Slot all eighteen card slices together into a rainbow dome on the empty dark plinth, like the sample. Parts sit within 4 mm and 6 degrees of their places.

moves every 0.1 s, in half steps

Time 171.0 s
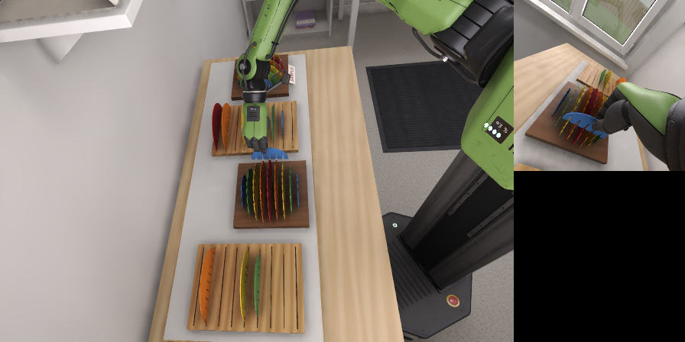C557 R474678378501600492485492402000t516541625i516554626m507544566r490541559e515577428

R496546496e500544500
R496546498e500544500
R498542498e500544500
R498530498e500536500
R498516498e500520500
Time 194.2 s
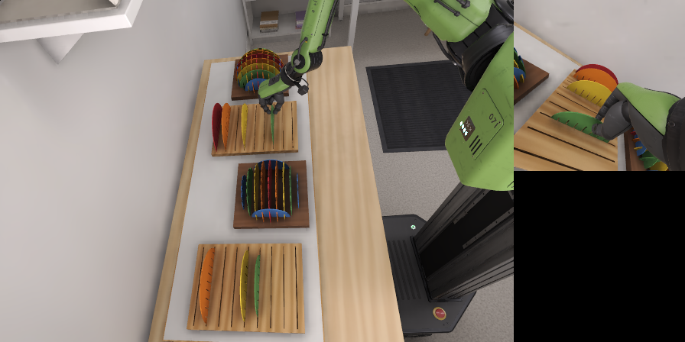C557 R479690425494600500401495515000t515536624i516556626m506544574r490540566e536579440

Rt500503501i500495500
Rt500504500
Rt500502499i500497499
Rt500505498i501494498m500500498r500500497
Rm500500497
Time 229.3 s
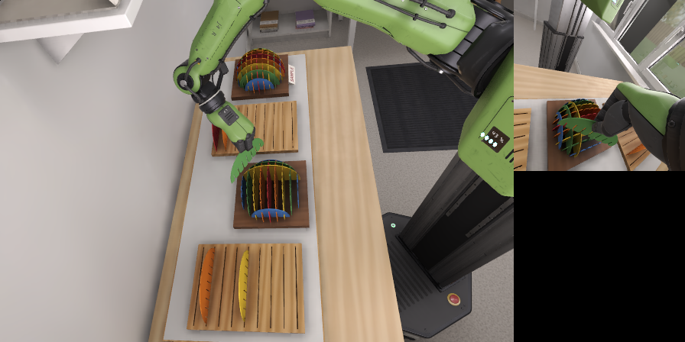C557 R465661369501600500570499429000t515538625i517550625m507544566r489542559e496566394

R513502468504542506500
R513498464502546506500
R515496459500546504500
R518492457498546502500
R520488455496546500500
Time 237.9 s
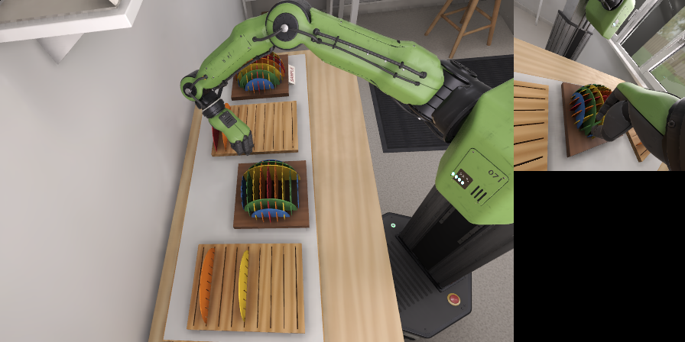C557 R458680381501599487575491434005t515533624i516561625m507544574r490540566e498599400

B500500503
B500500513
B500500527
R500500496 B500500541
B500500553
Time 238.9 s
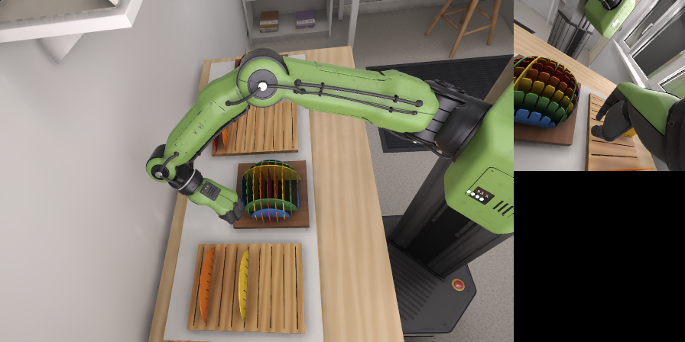C557 R452680330505599488592491462005t515533624i516561625m507544574r490540566e483599362

B500500569
B500500563
B500500554
B500500542
R500500502500500500500 B500500529
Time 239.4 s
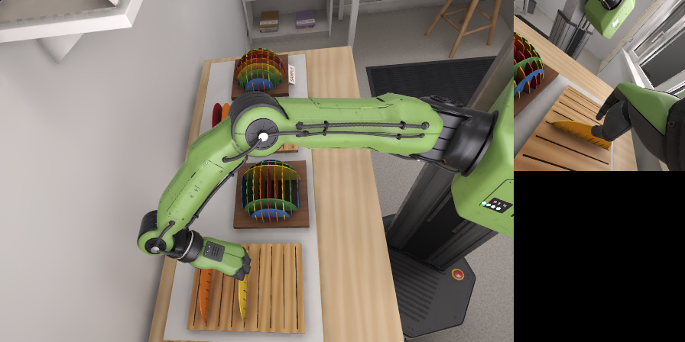C557 R457680295508599490598491484005t515533624i516561625m507544574r490540566e480599335

B500500515
R498500504
hold
hold
hold
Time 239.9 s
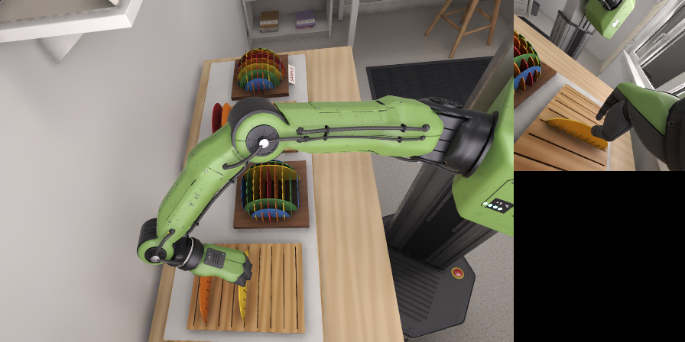C557 R457680293508599490599491486005t515533624i516561625m507544574r490540566e480599331

hold
R500512504502502500500
R500526510
R500532508
R502528504502500502500e498510496
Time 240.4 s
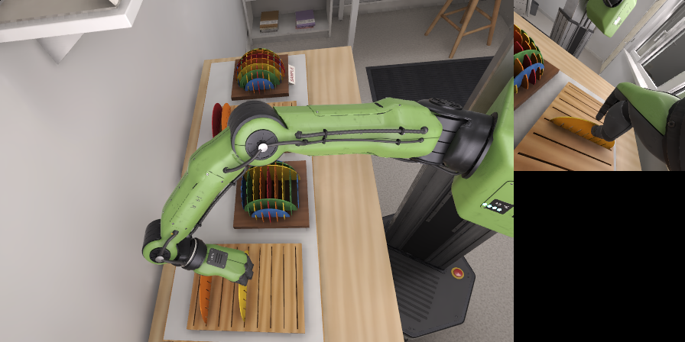C557 R457685295508599491598491485005t515533624i516561625m507544574r490540566e480602331

R502516500
R502504498500500502500
hold
Rt500504500i500497500
R498500500t500505500i500496500
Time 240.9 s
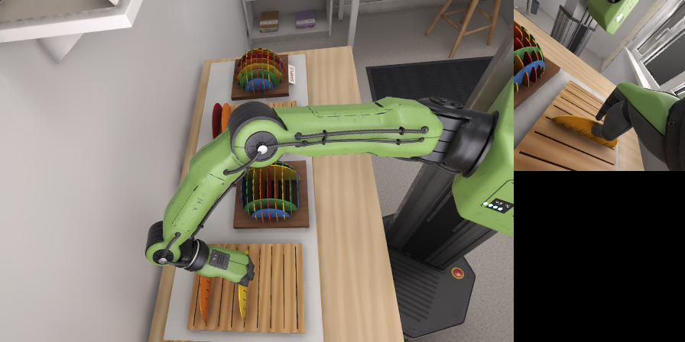C557 R458687295507599491599492485002t515535624i516560625m507544574r490540566e480602331

Rt500505500i500496500
Rt500505500i500496500
Rt500505500i500496500
Rt500505500i500495500
Ri501495500
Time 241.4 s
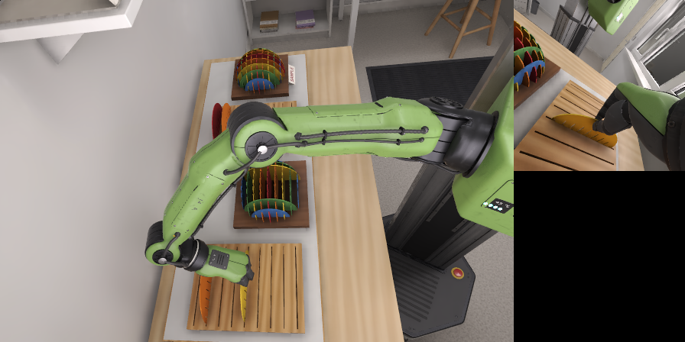C557 R458687295506599491599492485000t515541625i516555626m507544574r490540566e479602331

Rt501504498i501496498
Rt501506497i501494497m500500497r500500497
hold
Rt501508498i501493498m500500497r501500497
Rm500500497r501500497
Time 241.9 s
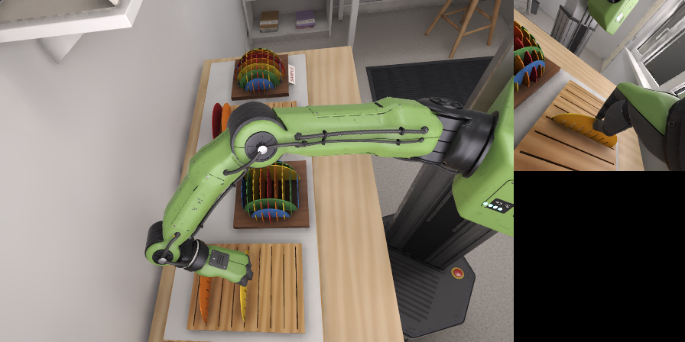C557 R457687295506599491599492485000t515542624i516555625m507544571r490540563e479602331

R500490500e500492500
R500476500m500500497r500501498e500478500
R502462500e500464500
R502450500e500454502
R502444500t500506498m500500499r500501499e500452502
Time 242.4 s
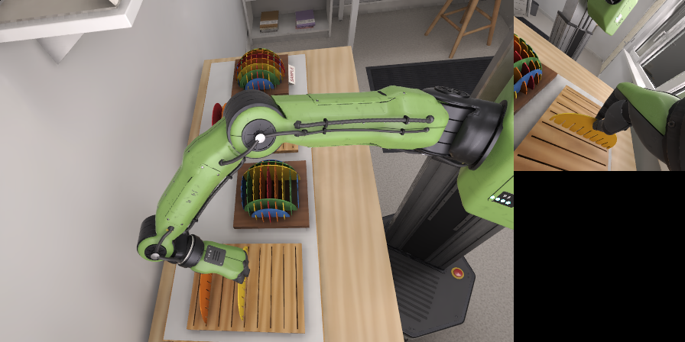C557 R457677294507599491598492485000t515542624i516555626m507544567r490541560e480595331

R500448500e500454502
R500454500e500456500
R502456502e500456500
R502454502e500456500
R502456500e500456500
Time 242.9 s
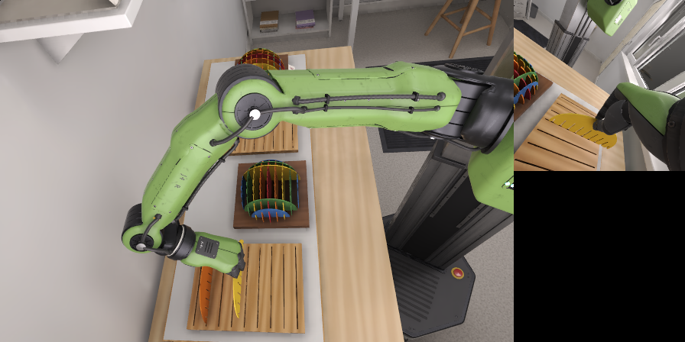C557 R457665295507599491598491485000t515542624i516555626m507544567r490542559e480582331

R502462500e500458500
R502476500e500468500
R500490500
hold
hold
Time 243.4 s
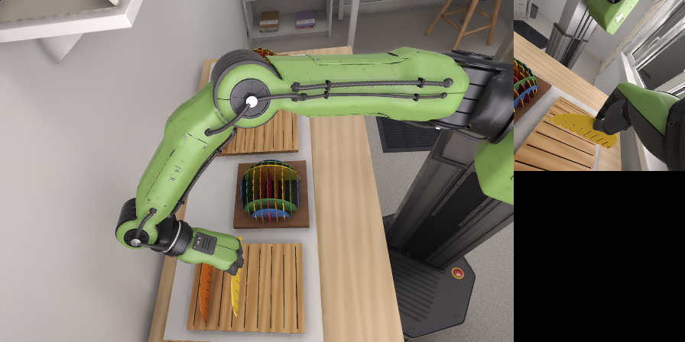C557 R458661295507599491599492485000t515542624i516555626m507544567r490542559e479576331

hold
hold
B500500499
B500500492
R500500500 B500500479
R500500502 B500500465
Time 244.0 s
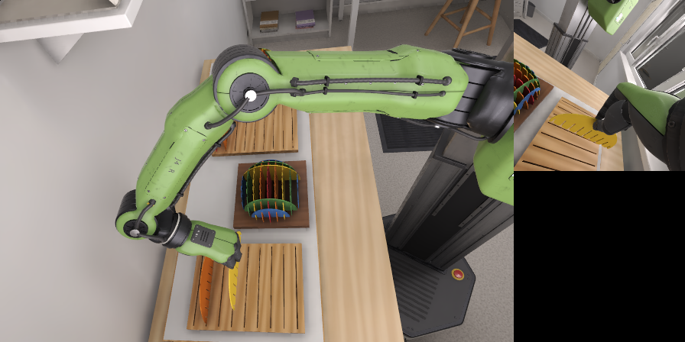C557 R456661300506599491598492481000t515542624i516555626m507544567r490542559e479576334

B500500453
R498500506 B500500443
B500500434
B500500428
Rt502506498 B500500425
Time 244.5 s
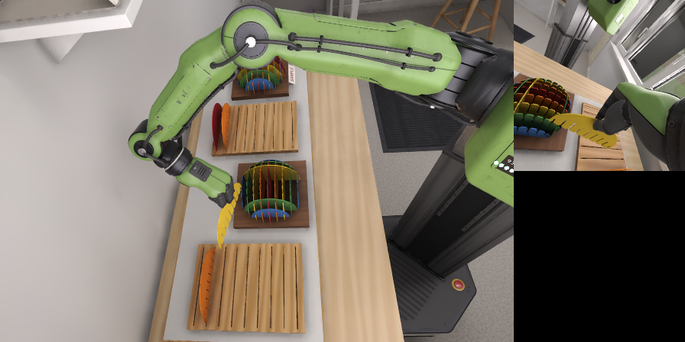C557 R452661337504599490591492459000t515542624i516555626m507544567r490542559e482576362

B500500423
B500500424
B500500427
B500500434
B500500442
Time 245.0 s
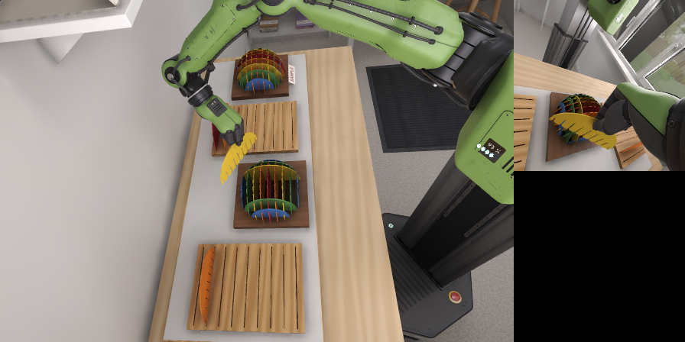C557 R458661378501599489577492436000t515542624i516554626m507544567r490542559e494576394

B500500451
B500500462
R500498496 B500500476
B500500489
hold
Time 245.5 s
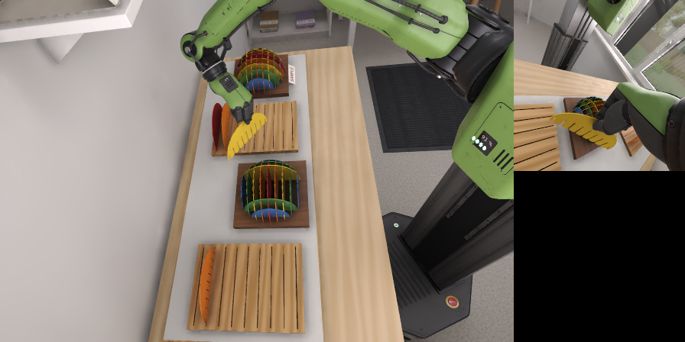C557 R463660392500599489570492429000t515542624i516554626m507544567r490542559e502576408

R500500496
hold
hold
hold
R500502488502506502500
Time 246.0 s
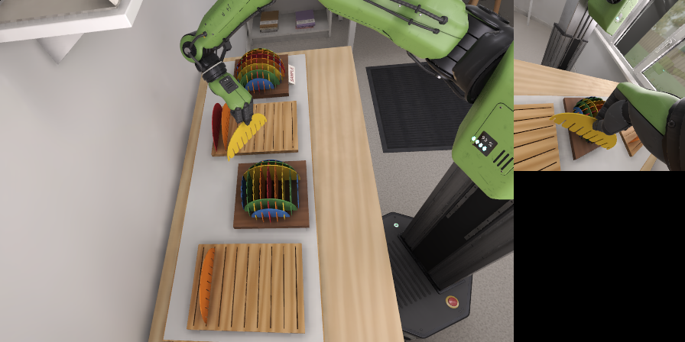C557 R463661391500599489569492428000t515542624i516554626m507544567r490542559e502576408

R501504474504514502500
R504502456506526504500
R506502440506536506500
R511498428506542506500
R517492419504546504500
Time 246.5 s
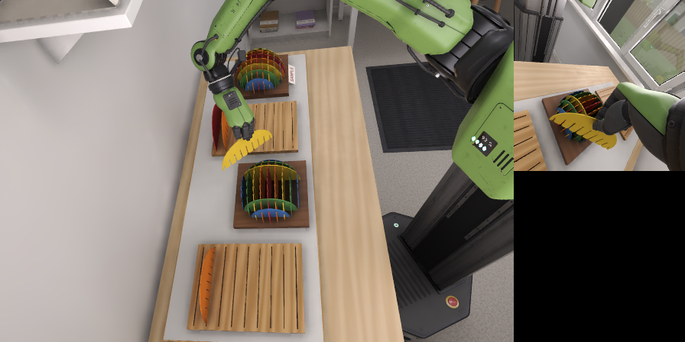C557 R464661377494600496546499411000t515542624i516554626m507544567r490542559e506569410

R521486417500546504500
R525480417498546504500
R531474419494546502500
R537470423490546502500
R538470433488542500500
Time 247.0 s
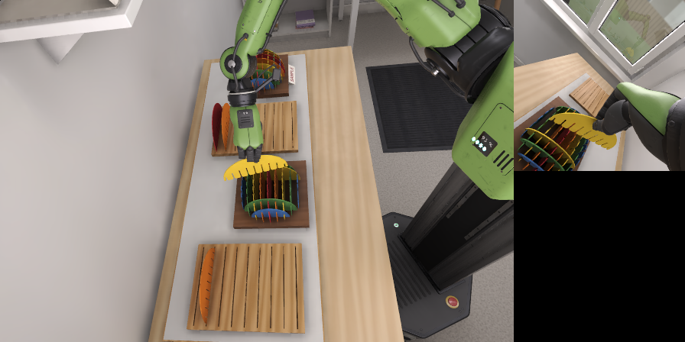C557 R472655356490599496505496400000t515542624i516554626m507544567r490542559e514560414

R536472443490536500500
R529478459492526500500
R519484473492518500500
R510492488
hold
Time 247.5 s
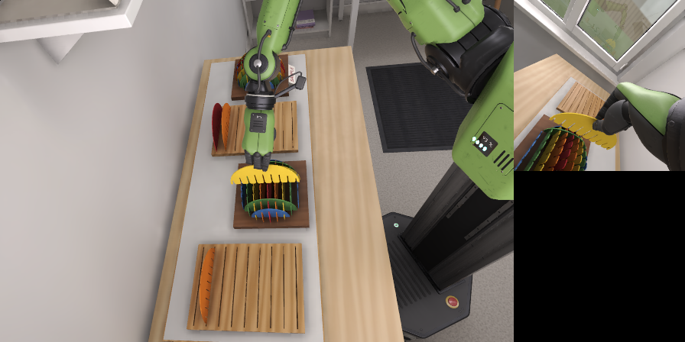C557 R477651348489599492487491401000t515542624i516554626m507544567r490542559e518557417

hold
hold
R500502500
R502504500502500498500
hold
